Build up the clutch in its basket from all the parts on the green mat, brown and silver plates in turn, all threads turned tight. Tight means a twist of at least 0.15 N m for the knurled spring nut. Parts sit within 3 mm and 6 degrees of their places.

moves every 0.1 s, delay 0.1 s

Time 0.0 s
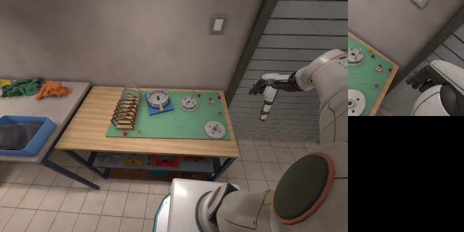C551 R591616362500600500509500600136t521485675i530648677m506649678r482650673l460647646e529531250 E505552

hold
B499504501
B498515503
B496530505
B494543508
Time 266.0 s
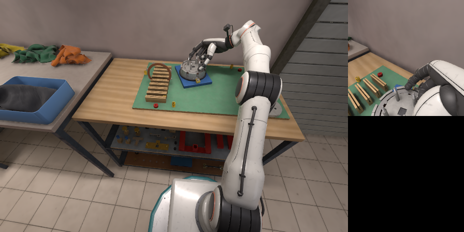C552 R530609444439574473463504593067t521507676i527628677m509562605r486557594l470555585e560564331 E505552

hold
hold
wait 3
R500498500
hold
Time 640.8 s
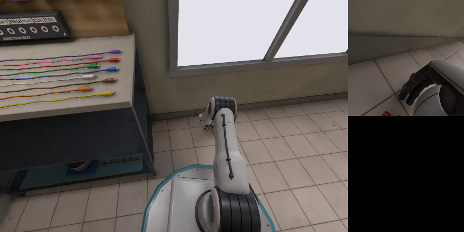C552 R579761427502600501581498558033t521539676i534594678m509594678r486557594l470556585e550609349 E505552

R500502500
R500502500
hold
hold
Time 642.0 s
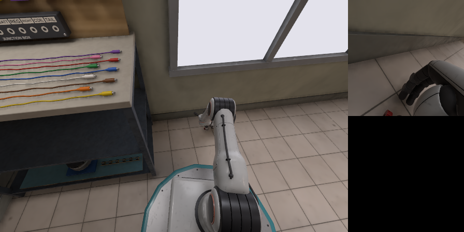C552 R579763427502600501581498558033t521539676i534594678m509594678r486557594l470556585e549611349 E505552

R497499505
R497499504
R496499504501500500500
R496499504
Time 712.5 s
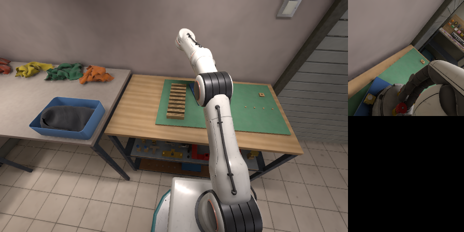C552 R547641443503600500599497511024t521544677i534589678m509589678r486555590l469556583e530570332 E505552

Rr500501502
hold
R501497499r500501502
R501494499500499500500l500500501
R502490498500496500500
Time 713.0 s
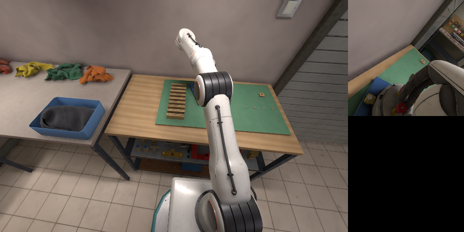C552 R547641443503600500599497511024t521544677i534589678m509589678r486556593l470556584e530570331 E505552

R503489497500492500500
R506489496500484500500
R509491494500476500500
R512493493501470501500
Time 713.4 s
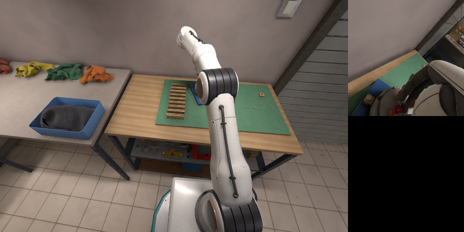C552 R548637442503600500595497529024t521544677i534589678m509589678r486557594l469556585e533558323 E505552

R512497492501466501500
R512498492501465500500
R512498492501464501500
R512499492501465501500
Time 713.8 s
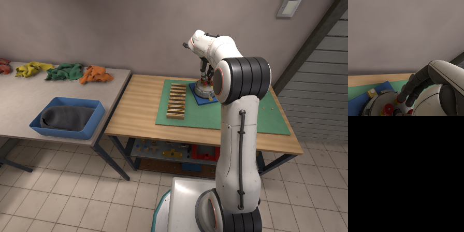C552 R553636439503600501568498573024t521544677i534589678m509589678r486557594l469556585e540545309 E505552

R511499493501471501500
R509498494501477501500
R508498495501480501500
R508499495501480501500
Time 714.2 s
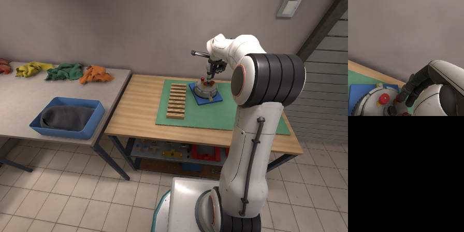C552 R557636437502600502536498593024t521544677i534589678m509589678r486557594l469556585e544541304 E505552

R508499496501480501500
R507498496500481501500
R507499496500481501500
R507499496501481501500
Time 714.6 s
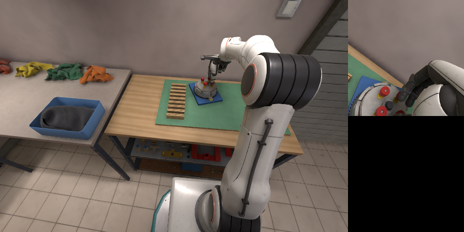C552 R560636435501600502503498600024t521544677i534589678m509589678r486557594l469556585e550541303 E505552

R506498497501484501500
R504498498500488501500
R503499498500493501500
R501500499
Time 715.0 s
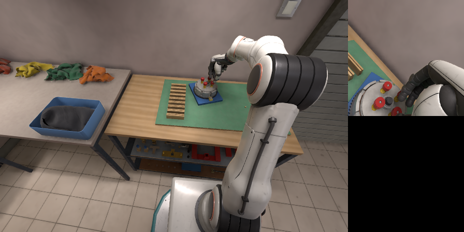C552 R562635434501600503481498598024t521544677i534589678m509589678r486557594l469556585e553542304 E505552

hold
hold
R500502499
R501505499
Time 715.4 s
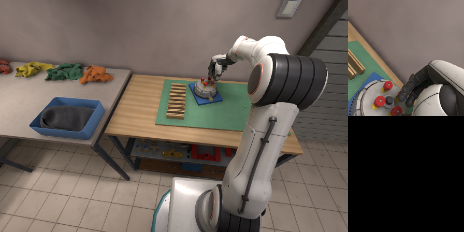C552 R562636434500600503480497598024t521544677i534589678m509589678r486557594l469556585e553542304 E505552

R501508499500501500500
R501510499
R500509499
R500506499
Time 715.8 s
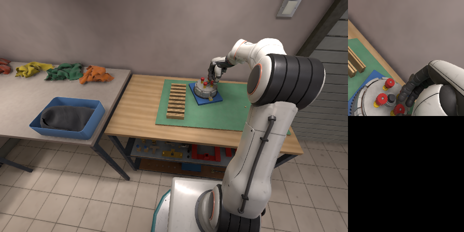C552 R563640434500600503481498598024t521544677i534589678m509589678r486557594l469556585e553543305 E505552

R500502499
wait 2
Rt501501499i500498500m500498500
Ri500496500m500495500
Rt500501500i500496500
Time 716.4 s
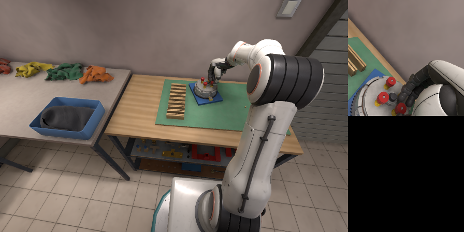C552 R563641434500600503481497598023t521544676i534588678m509588678r486557594l469556585e553543305 E505552

Rt500499500i500496500m500495500
Ri500495500m500495500
Ri499500500m500495500
Rm500495500
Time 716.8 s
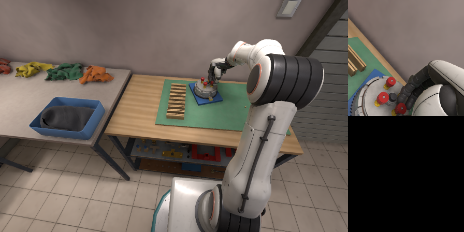C552 R563641434500600503481497598019t521543676i534584678m509581678r486557594l469556585e553543305 E505552

Rt501504499i499497499m500499499
Rt501510498i500493499m499497498r500501497l501500497
Rt501513497i499492498m499495497r500500496l501501496
Rt501514497r500500496
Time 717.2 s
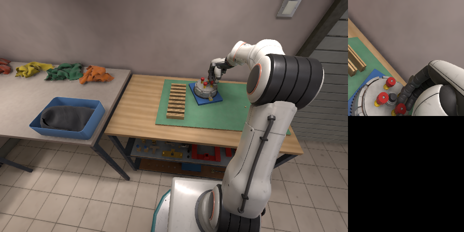C552 R563641434500600503481497598016t521544676i534583678m509579677r486557592l470556583e553543305 E505552

Ri498492498m500495498r500500496l501501496
Rm500495498r500500496
Ri499491497r500500496l501501497
Rr499501496l500501497
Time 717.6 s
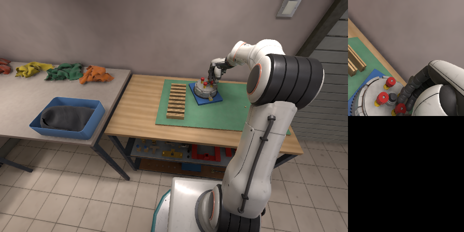C552 R563641434500600503481497598015t521545676i534583679m509579677r486557587l470557579e553543305 E505552

R500500499500501501500
R500499499500505501500t502514496r500501496l500501497
R500499499500509500500
R499500499500514499500t502516496i498491497m500494498r500501497l500501497
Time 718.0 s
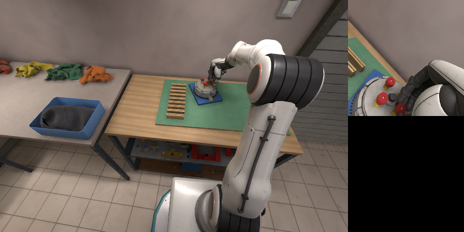C552 R563641434499600503486497599014t520545676i534583678m509579677r486558582l470559575e552543305 E505552

R499500499500518499500t503517495i497490497m500494497r499502498
R500499499500519499500t504519494i497489496m499492496
R500499499500519500500t506519494r499502499
R500499499500519499500r500502499
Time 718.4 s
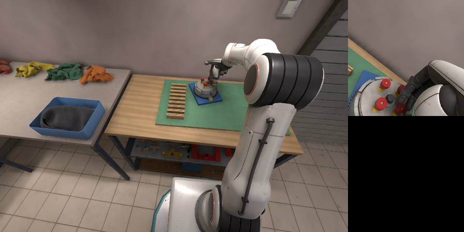C552 R562641434500600502509498600014t518546676i534582678m509579678r486559580l469559573e550541303 E505552

R500499499500519499500t508519495
R500499500500516499500
R501499500500512499500t511518495
R501498499500507499500
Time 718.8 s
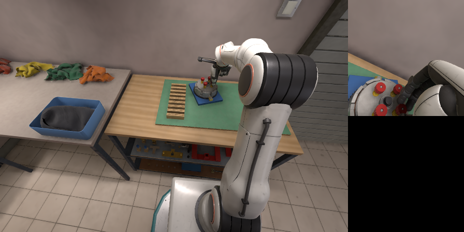C552 R562641434501600503537497593012t514546676i534581678m508579677r486561579l469559572e546541303 E505552

Rt513519495
R499499500500501500500
hold
Rt513519494i497489496m500494497
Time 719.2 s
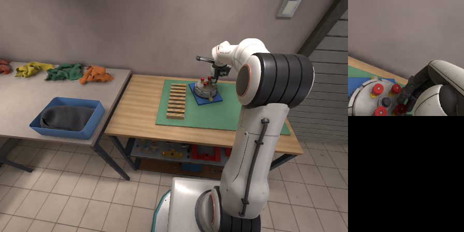C552 R563641434501600503541497591012t516547676i534581678m508577677r486561579l469559572e546541303 E505552

R500499499500501500500t514522494i497487496m500493497
R500499499500504500500t515529490i497483494m500489495
R499499499500509500500t515530489i496482493
R498499500500514500500t515530489
R498499500500518500500i495481492
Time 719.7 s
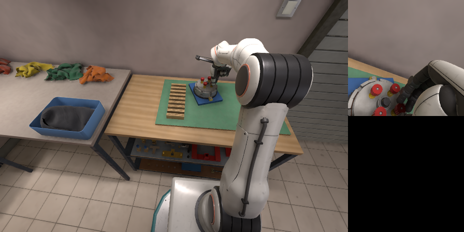C552 R563641434501600503546497589010t516548675i535582678m509576676r486561579l469559572e545541304 E505552

R498499500500520500500t517530489
R498499500500521500500m499492496
R497498501499521500500
R497498501499520499500t519529489i496480492m499497498
